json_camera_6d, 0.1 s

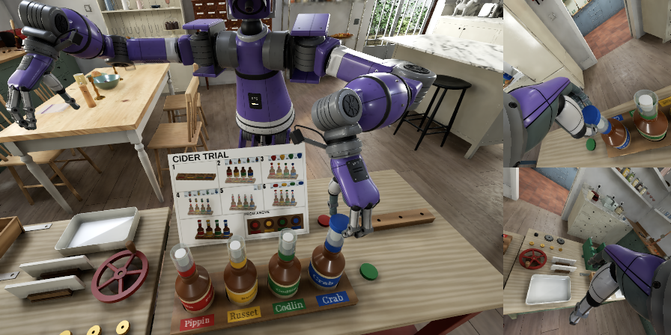R -509 -137 577, 3 78 62, -36 59 -72, 96, tips 15 -12 123, 21 106 124, 4 106 125, -13 107 122. L 186 109 463, 4 78 62, -32 -58 75, 38, tips 15 -21 124, 24 -74 125, 6 -74 125, -10 -43 56. Base. Camera 643, -4 -78 -62
{"right": {"position": [-0.509, -0.137, 0.577], "rotation": [0.934, 0.198, -0.298, -0.356, 0.592, -0.723], "gripper": 0.096, "thumb": [0.015, -0.012, 0.123], "index": [0.021, 0.106, 0.124], "middle": [0.004, 0.106, 0.125], "ring": [-0.013, 0.107, 0.122]}, "left": {"position": [0.186, 0.109, 0.463], "rotation": [-0.945, 0.229, -0.233, -0.325, -0.580, 0.747], "gripper": 0.038, "thumb": [0.015, -0.021, 0.124], "index": [0.024, -0.074, 0.125], "middle": [0.006, -0.074, 0.125], "ring": [-0.010, -0.043, 0.056]}, "base": [0.000, 0.000, 0.000]}

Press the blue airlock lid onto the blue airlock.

{"right": {"position": [-0.510, -0.137, 0.577], "rotation": [0.934, 0.198, -0.298, -0.356, 0.592, -0.723], "gripper": 0.096, "thumb": [0.015, -0.012, 0.123], "index": [0.021, 0.106, 0.124], "middle": [0.004, 0.106, 0.125], "ring": [-0.013, 0.107, 0.122]}, "left": {"position": [0.186, 0.110, 0.464], "rotation": [-0.945, 0.230, -0.232, -0.324, -0.577, 0.749], "gripper": 0.024, "thumb": [0.016, -0.041, 0.120], "index": [0.023, -0.064, 0.123], "middle": [0.006, -0.065, 0.123], "ring": [-0.010, -0.043, 0.056]}, "base": [0.000, 0.000, 0.000]}
